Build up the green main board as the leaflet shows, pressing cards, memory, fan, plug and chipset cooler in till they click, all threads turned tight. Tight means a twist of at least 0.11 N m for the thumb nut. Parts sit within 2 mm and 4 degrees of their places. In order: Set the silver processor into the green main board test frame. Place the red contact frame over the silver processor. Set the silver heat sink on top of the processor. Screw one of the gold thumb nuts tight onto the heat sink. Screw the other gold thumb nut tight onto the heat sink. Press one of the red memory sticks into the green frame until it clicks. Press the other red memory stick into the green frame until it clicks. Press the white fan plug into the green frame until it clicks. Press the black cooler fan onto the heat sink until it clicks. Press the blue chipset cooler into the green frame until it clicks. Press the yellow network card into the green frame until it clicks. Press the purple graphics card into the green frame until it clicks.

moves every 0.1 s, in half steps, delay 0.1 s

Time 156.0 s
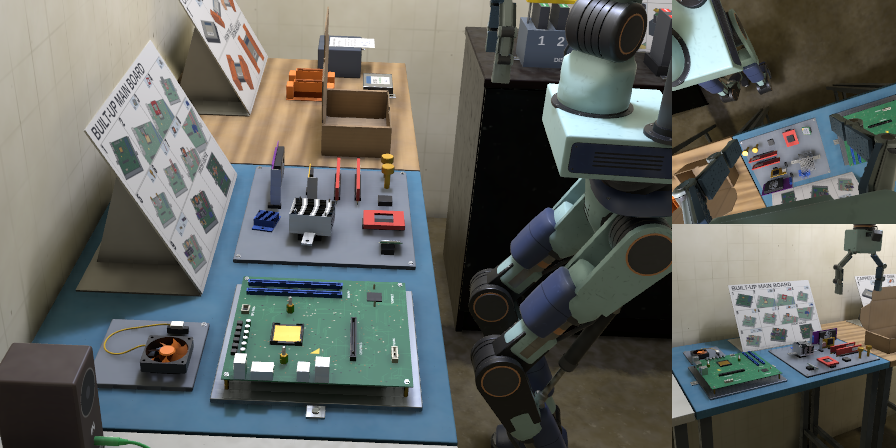C529 R563604573501600501491501400138e624512632

hold
B500501500
B500503500
B501507500
B501511500
B502515500
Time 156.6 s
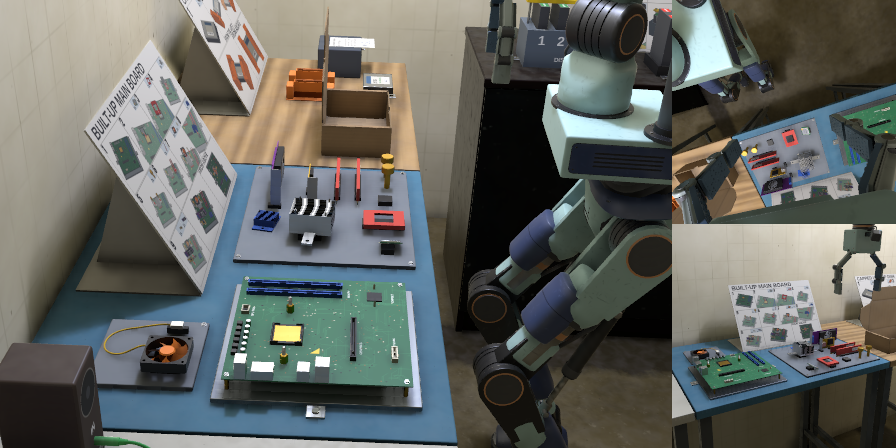C529 R563604571501600501491501400138e623512630

B502518500
B502521500
B502523500
B503526500
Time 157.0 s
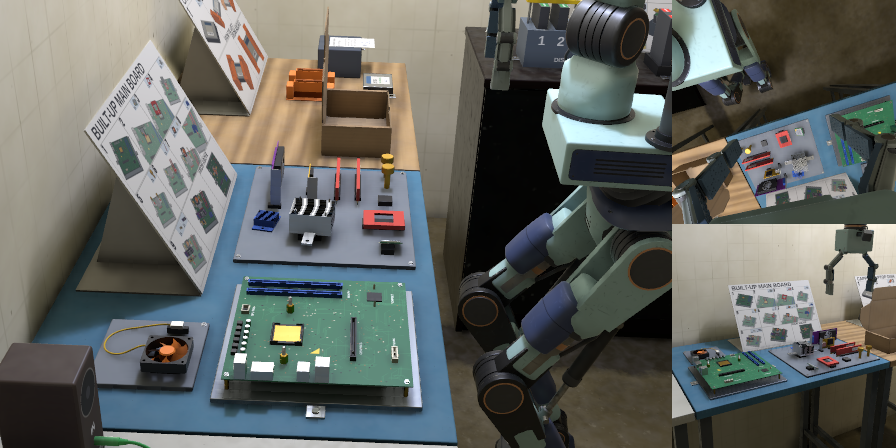C529 R561604563501600501491501400138e622512621

B503529500
B503532499
B503534499
B504535500
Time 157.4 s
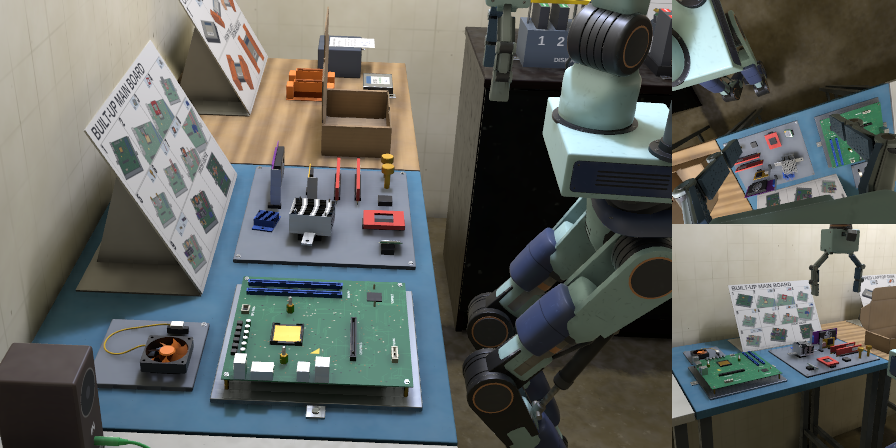C529 R559604550501600501491501400138e619512608

B504536500
B504538500
B504539500
B504539500
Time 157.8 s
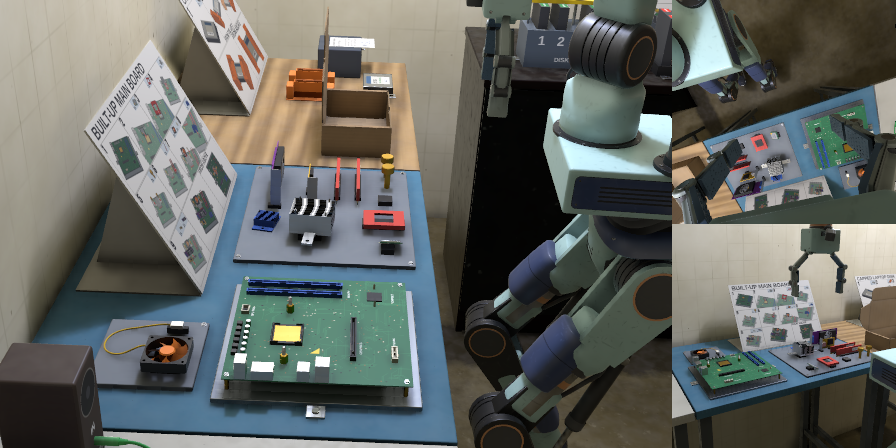C529 R556604534501600501491501400138e616512592

B504539500
B504539500
B504538499
B504537499
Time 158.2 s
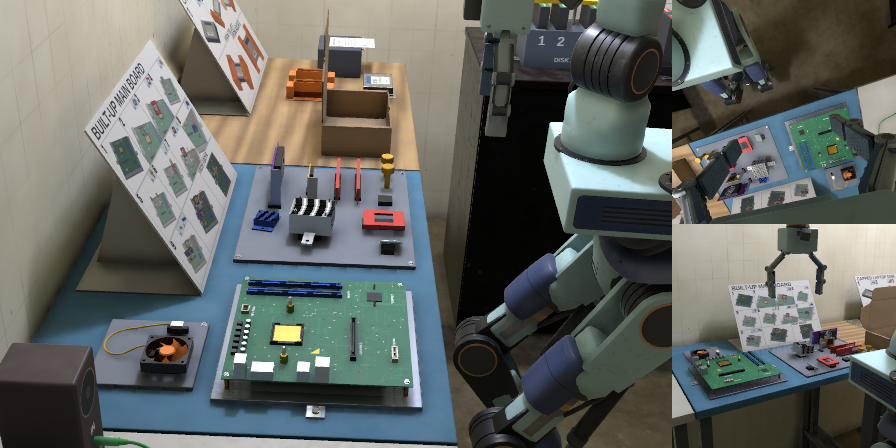C529 R553604519501600501491501400138e614512579

B504536500
B504535500
B503533500
B503531500
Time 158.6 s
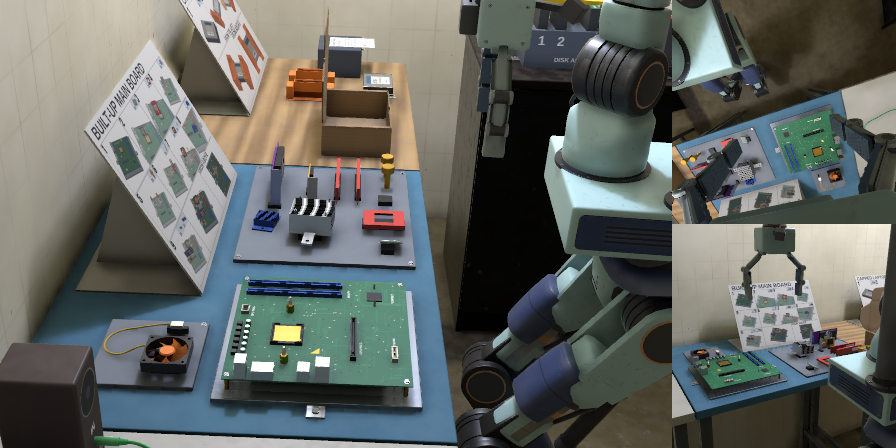C529 R549604502501600501491501400138e610512560

B503529500
B503527500
B503523500
B502520500
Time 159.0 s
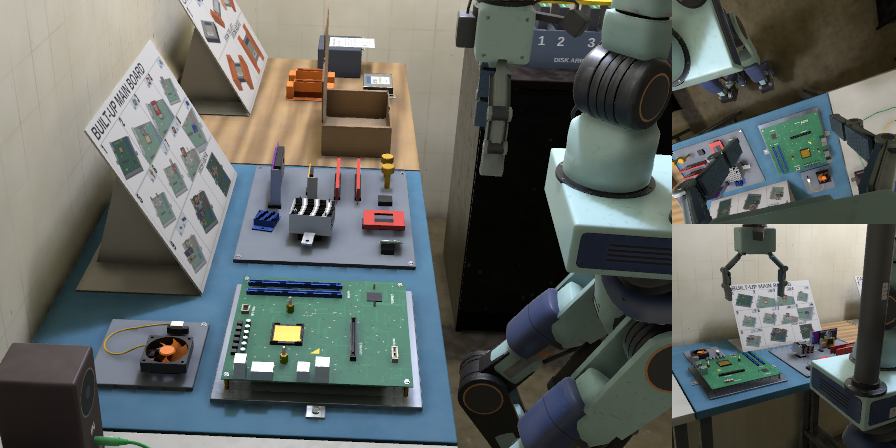C529 R547604491501600501491501400138e608512551

B502517499
B501514500
B501510500
B501507500
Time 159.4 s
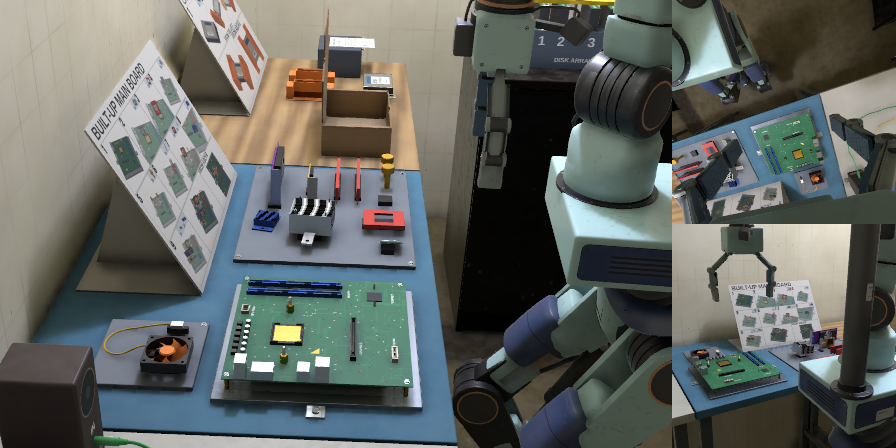C529 R546604483501600501491501400138e606512542

hold
hold
hold
R496510519500498500460
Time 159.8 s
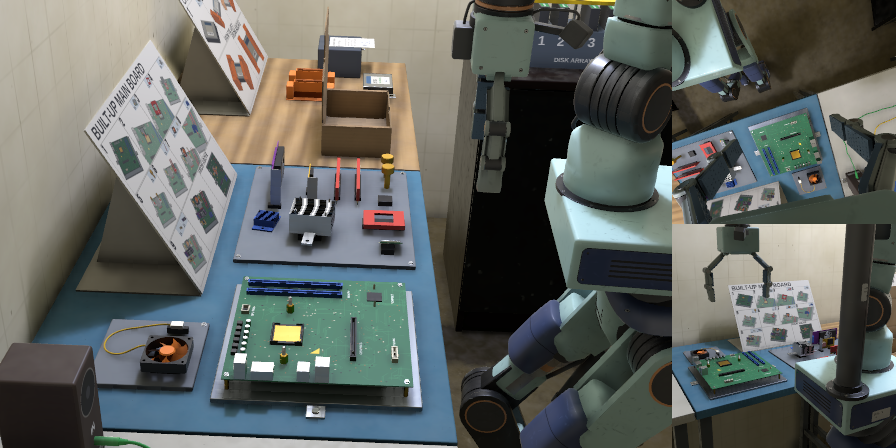C529 R545604482501600501491501400138e606512542

R491522539501494503460
R484534563500482504460
R480544581499470509460
R477548589499458513460
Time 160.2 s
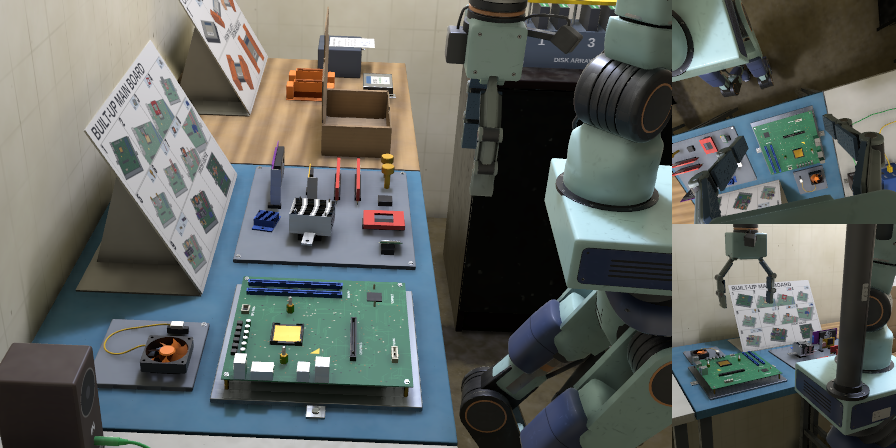C529 R543610492498600500500500400109e611512546

R478550592500448516460
R478552592498444515460
R477552589496444514461
R477552589495444516500
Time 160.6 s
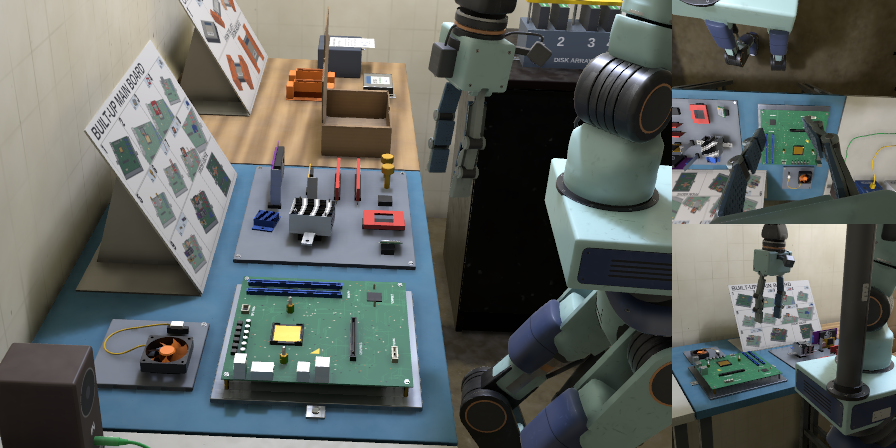C529 R539619509490599496533500406058e617514551

R477552589494444515500
R479552586493446512500
R480552581493448512500e471500522
R482544569492456509500
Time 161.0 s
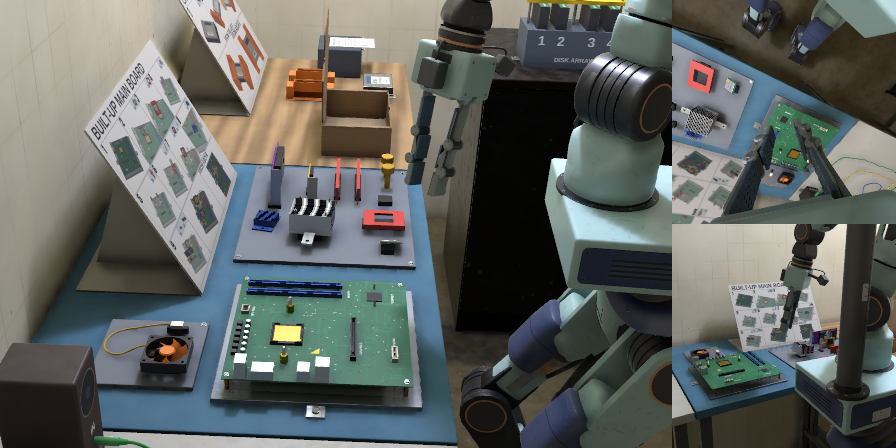C529 R534632530484597482572499430034e616514558

R485538556494464506500
R486536547494468506500
R489532542495470504500e434492463
R491524532498480503500e444496465
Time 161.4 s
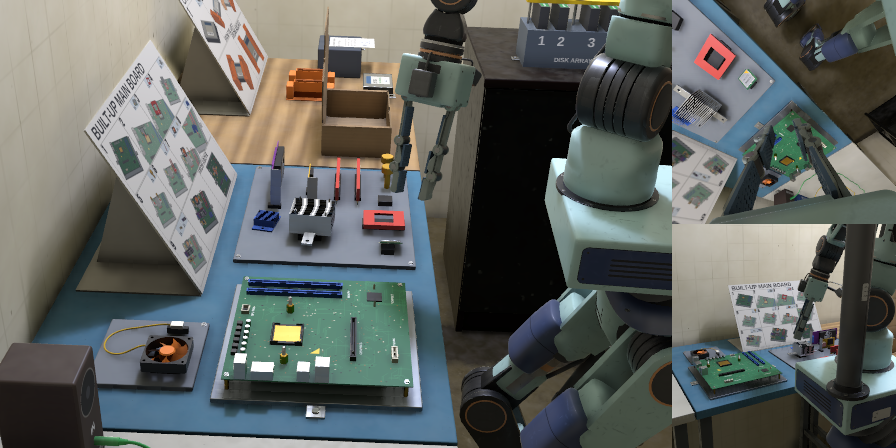C529 R532639541485595473586499450034e607514558

R492516521499488502500e459498478
R494510518499490502500e473500498
R494508518499490502500
R497512517499490502500
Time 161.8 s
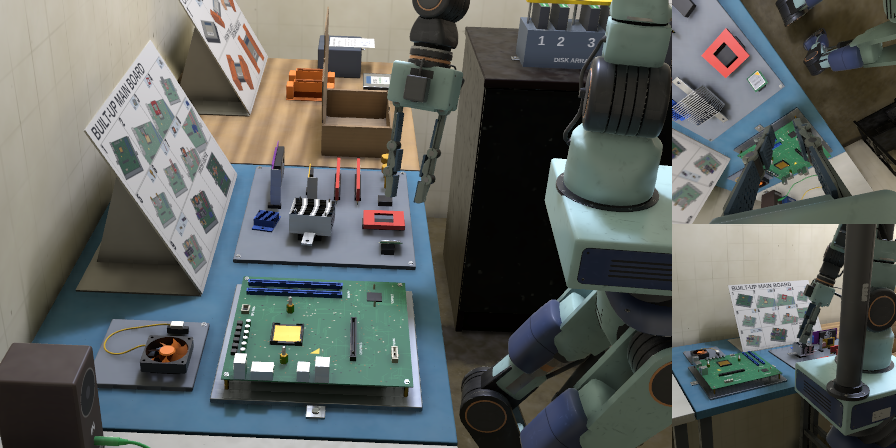C529 R530643547487594469592500462034e597514557

R498512515499492502500
R496512514499492502500
R496512514499492502500
R498512515497490501500
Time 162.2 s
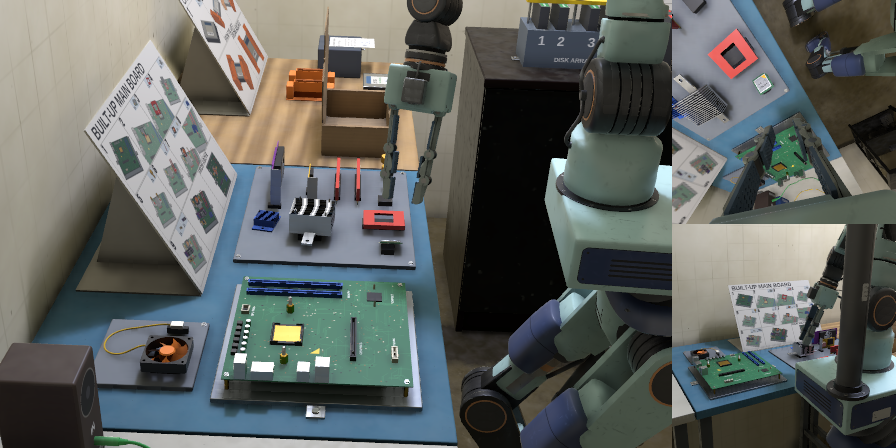C529 R529646550488593466595500468034e597516568

R498510515497490501500
R496510514497490501500
R492524530496482500500
R487550557492466502500
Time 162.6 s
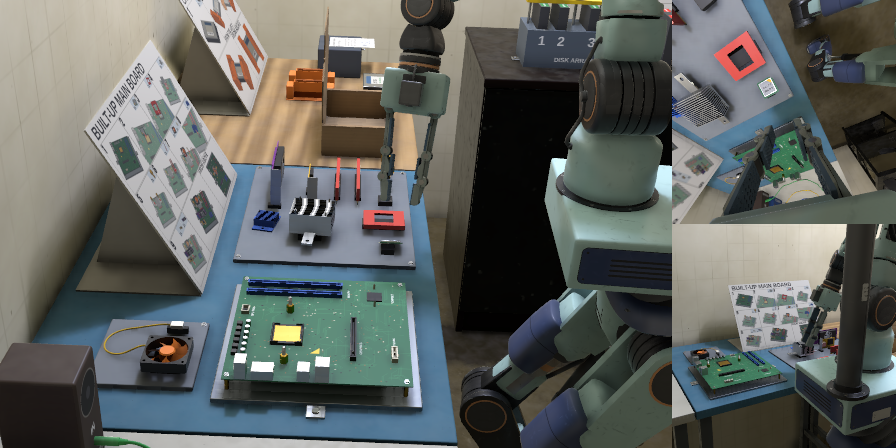C529 R529647553490593463597500474034e596519574

R486566566490464501500
R491568555495476501500
R493554531500490500500
R497538512
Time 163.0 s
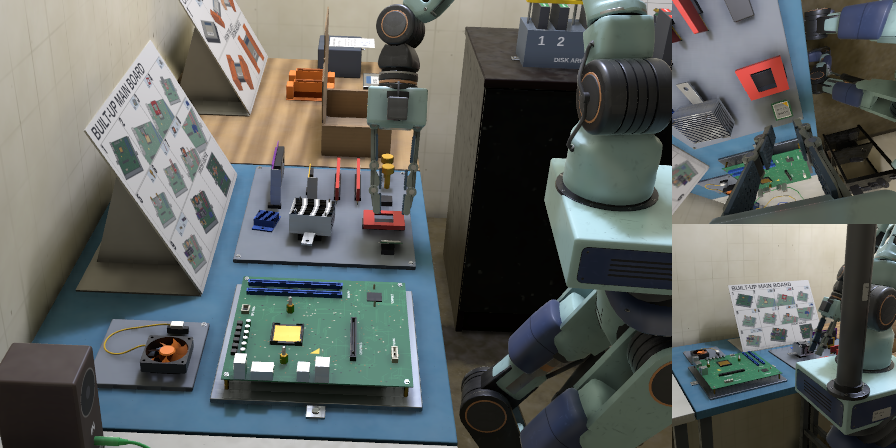C529 R526661566499590456600500497034e587536600

R500524504502500501500
hold
R500500500
hold
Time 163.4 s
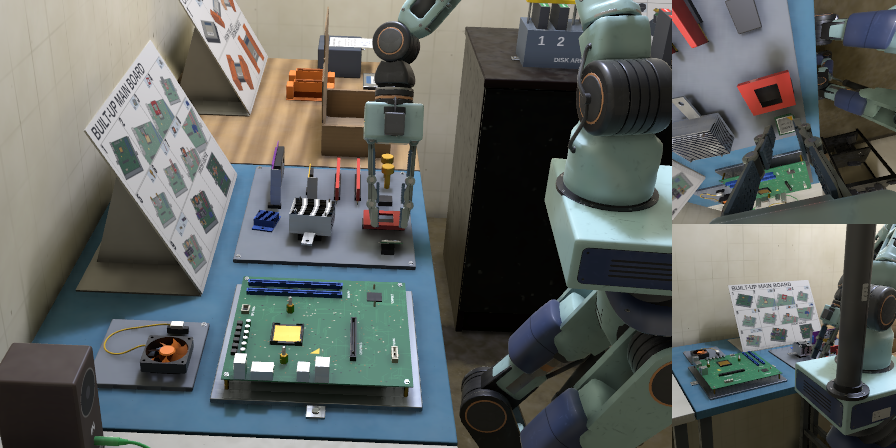C529 R526666567499590456600500498034e585538602

hold
hold
hold
R502510492497500501500
R506520485496500500500
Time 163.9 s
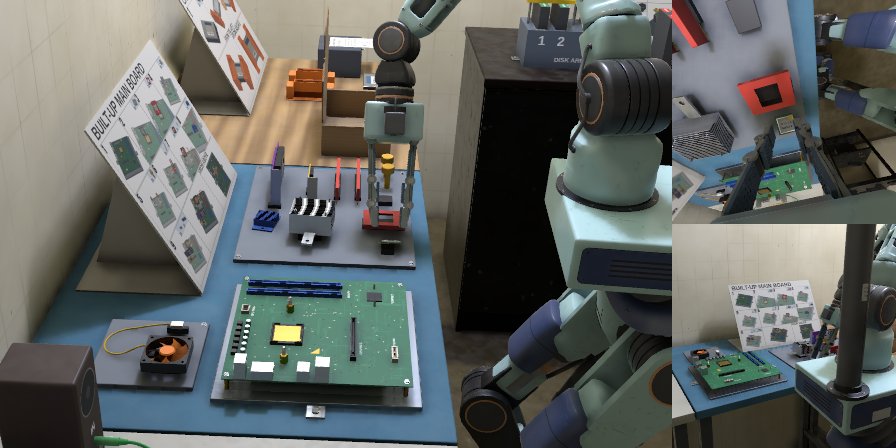C529 R526665566499590457600500498034e585538601

R505522484496500500500
R502516489
R503510495498500499500e493504503
Re497500498
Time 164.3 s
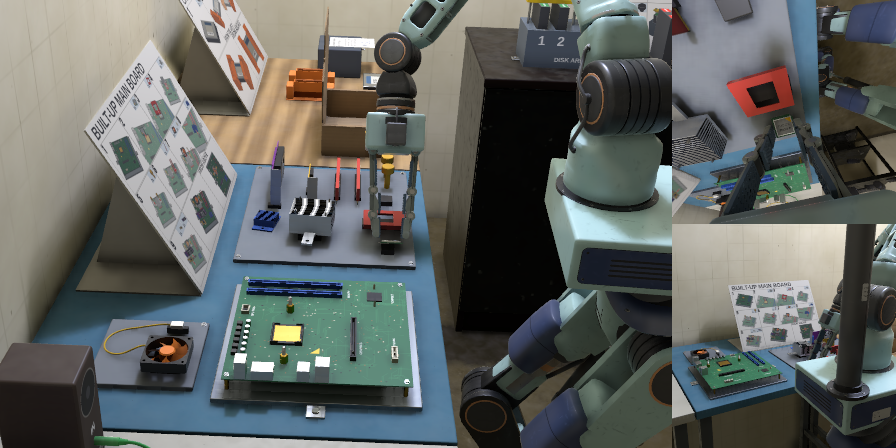C529 R527670563499589454600500498034e583541604

hold
hold
hold
R498502499
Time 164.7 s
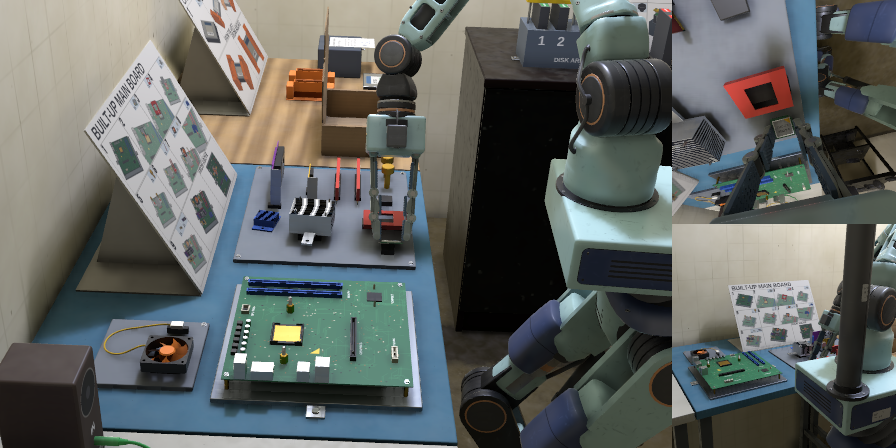C529 R527670563499589454600500498034e583541604

hold
R498504499
R499504497
hold
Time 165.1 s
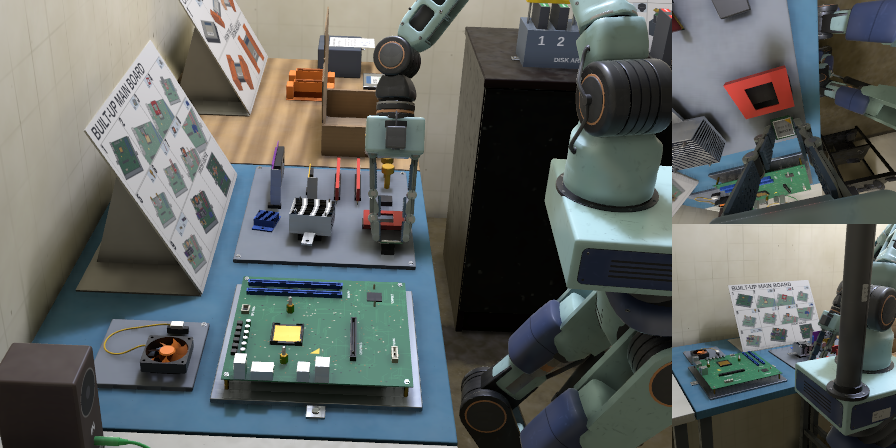C529 R526671563499589454600500498034e583542604

R501504498
hold
R500500500
hold
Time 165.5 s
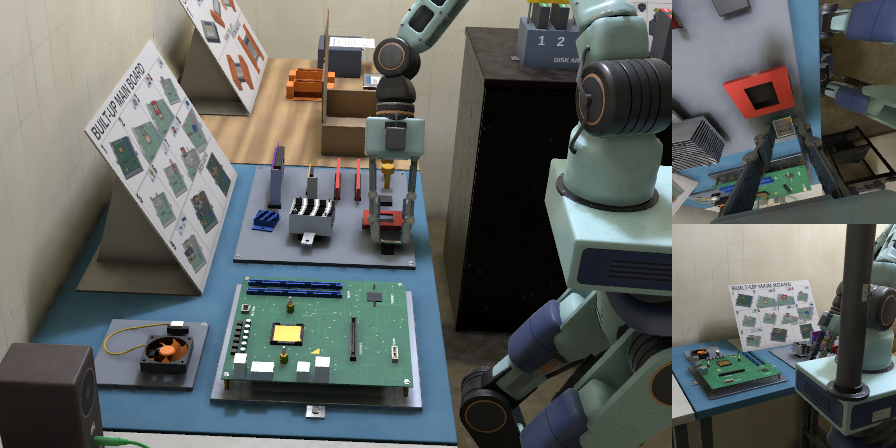C529 R526671563499589454600500498034e583542604

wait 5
R501502498499500502493
hold
hold
hold
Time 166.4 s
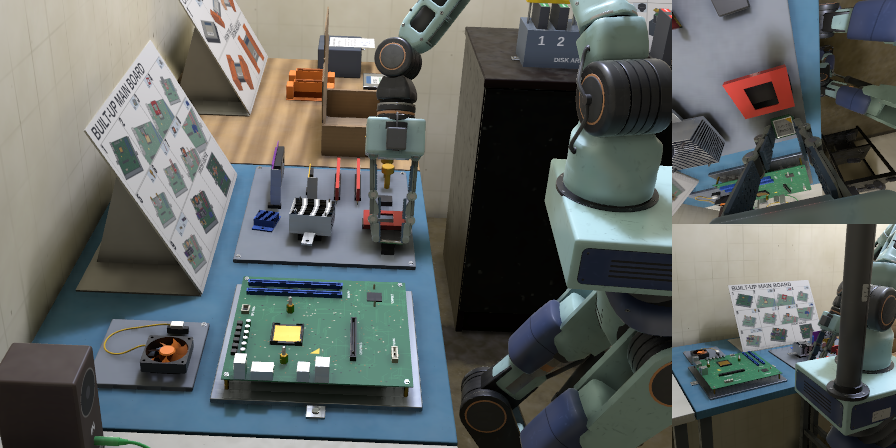C529 R527671563498588453600500498033e583542605

R500502500
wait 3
R500500500
R500500500500500500510
R500500500500500500504
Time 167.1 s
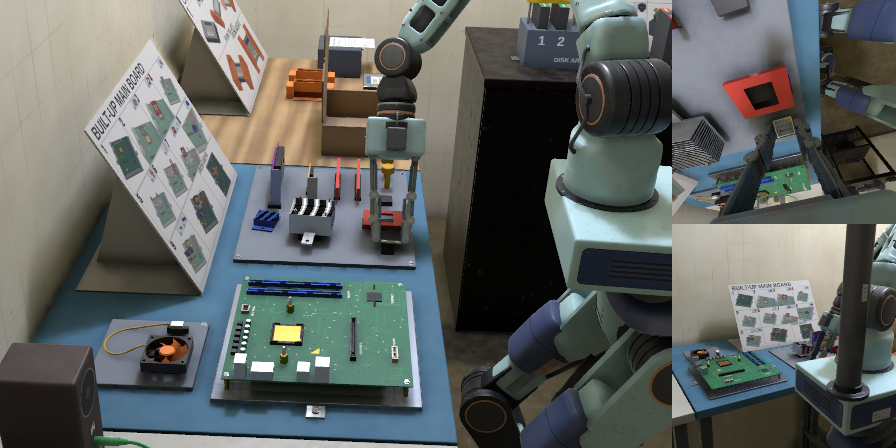C529 R527671563499588453600500498034e583542605

hold
hold
R500500500
R501496503
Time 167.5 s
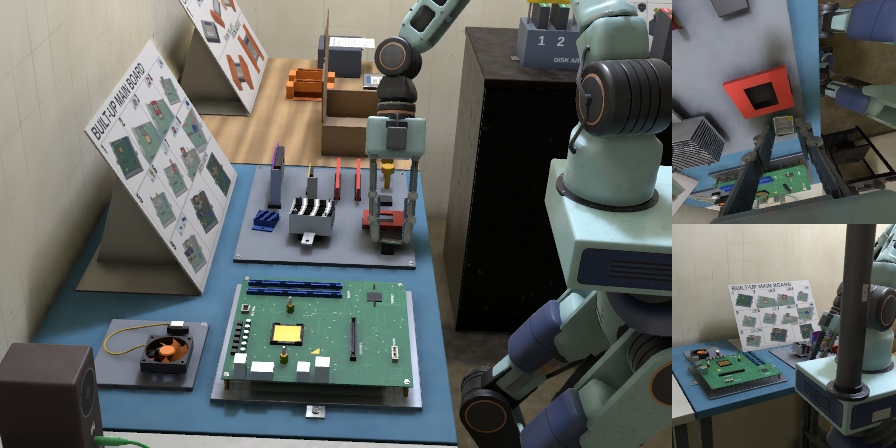C529 R527671563499588453600500498037e583542605

R500490504500500500495
R500492504500500500496
R499498502
hold
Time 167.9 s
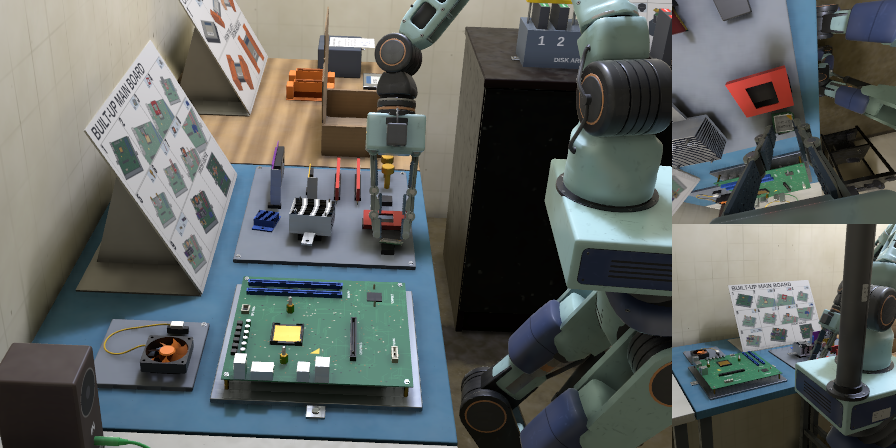C529 R527669564499588453600500498033e584541604

hold
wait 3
R503498502505508499500
R504498505512516495500
R504500505515520495500
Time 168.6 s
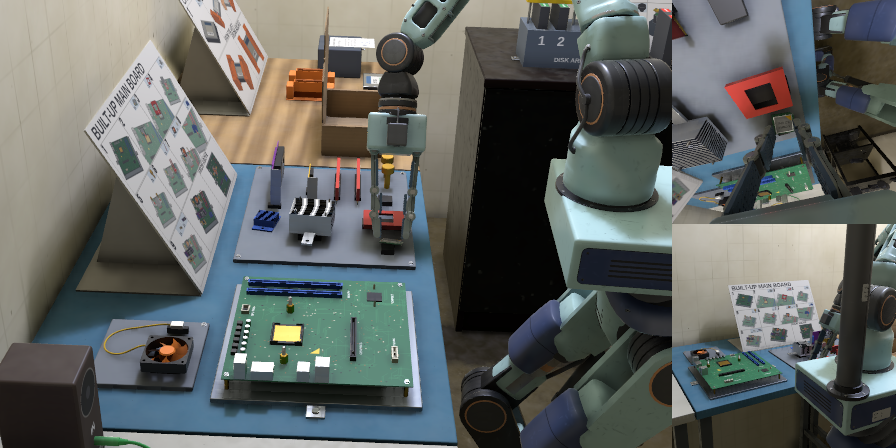C529 R527669564498590456600500494033e584540603

R502502504514518497500
R501500503508512498500
hold
hold
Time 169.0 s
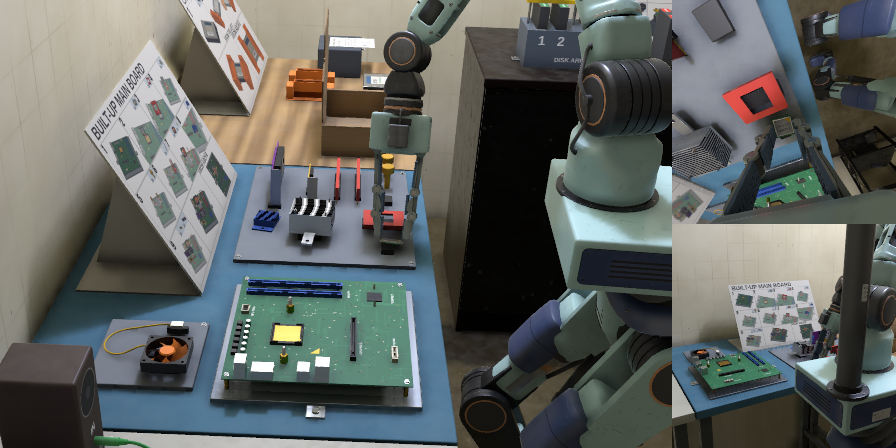C529 R527669565495593463598498482033e583534596

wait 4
R500502500
hold
R501504498
R501504498
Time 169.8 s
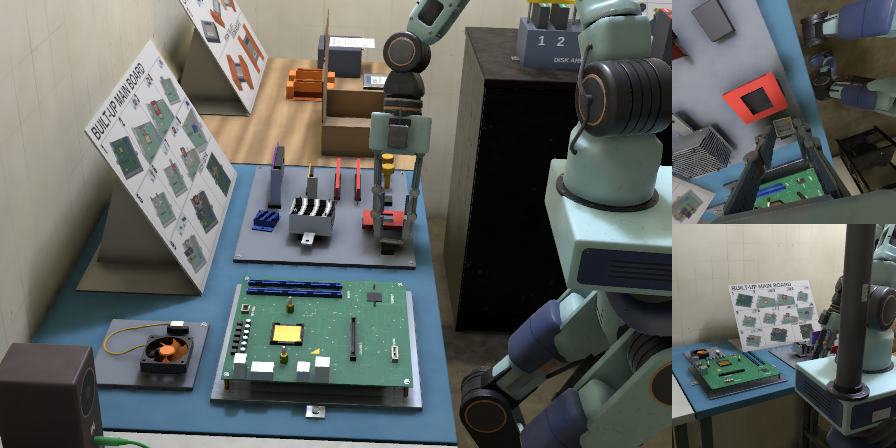C529 R527669565495593463598498483033e583535597

R501504498
R500504500
R499504497
R499504497
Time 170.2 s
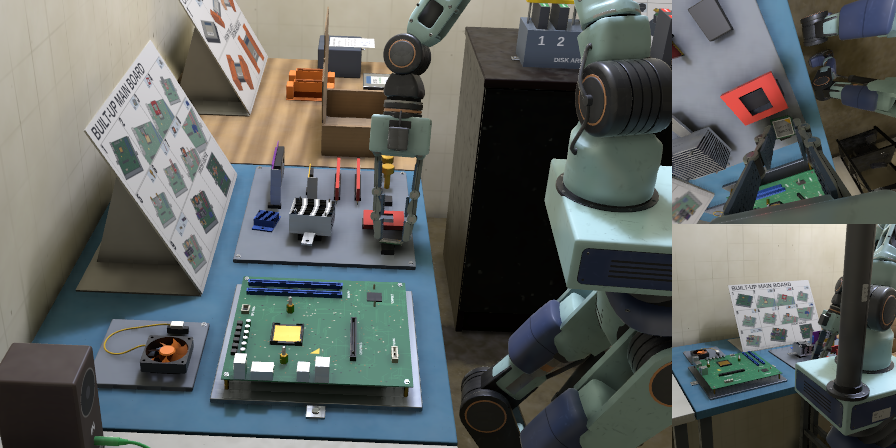C529 R528670564495593463598498483033e582535597

hold
R500504500
R500504500
R498504499
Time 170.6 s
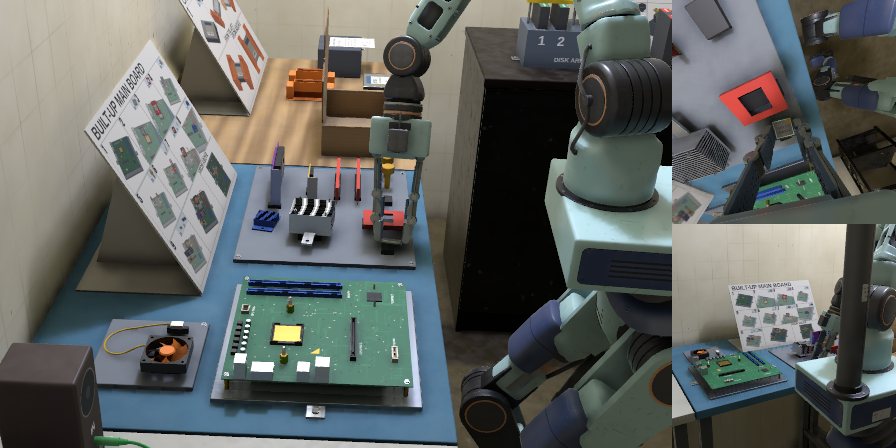C529 R527671564495593463598498483033e582536597

R500500500
hold
hold
hold
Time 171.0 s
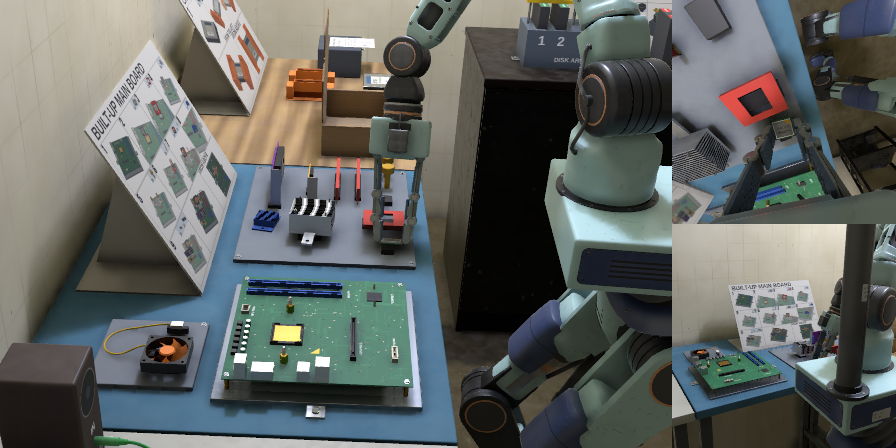C529 R527671564495593463598498483033e582536597

hold
hold
hold
R500502500501500498494e501504505
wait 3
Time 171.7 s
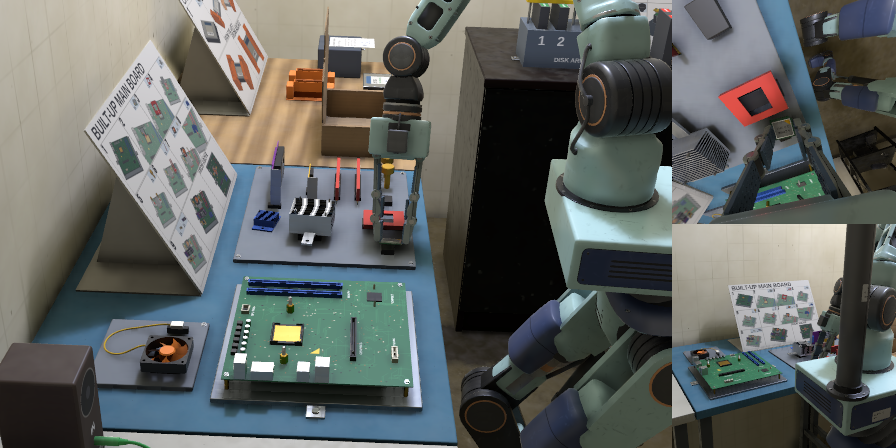C529 R527671564496593464598498483032e582536598

hold
hold
R498486496
R494472490500502500500
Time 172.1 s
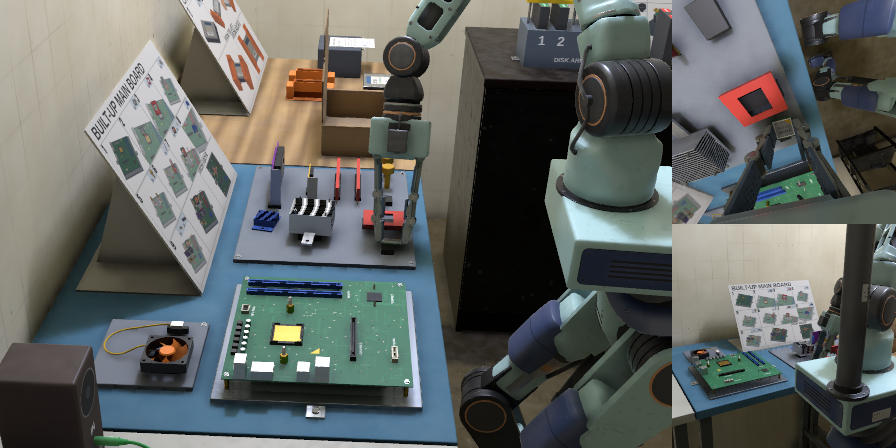C529 R528671564496593464598497483030e583535597

R483458466503510499500
R469454442505522499500
R456460421511540497500
R453468411514552497500
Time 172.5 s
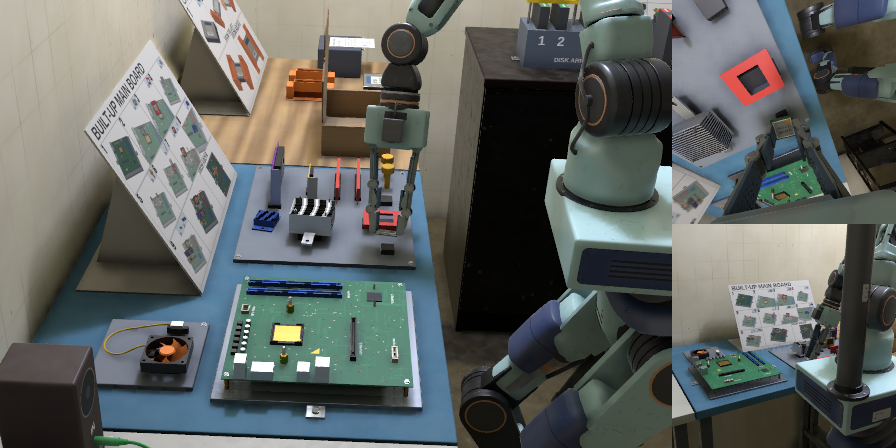C529 R523662555492594468596498471030e581527584

R450476408513556494500
R454482410512558491500e460476399
R451486410512558491500e458490417
R452490409511556490500e454500429
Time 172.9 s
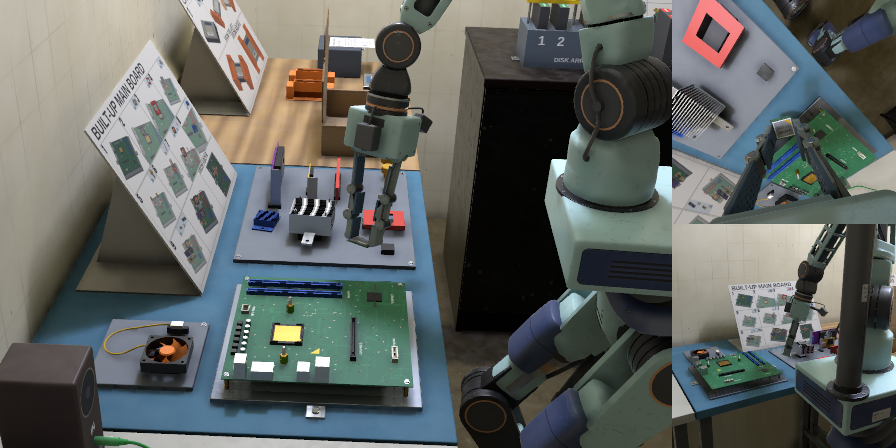C529 R512657536486598483575499434030e573521562

R451492406509558489500e443512439
R451494403509558489500e432524457
R451498403508560486500e413546490
R451502403505560487500e395572519
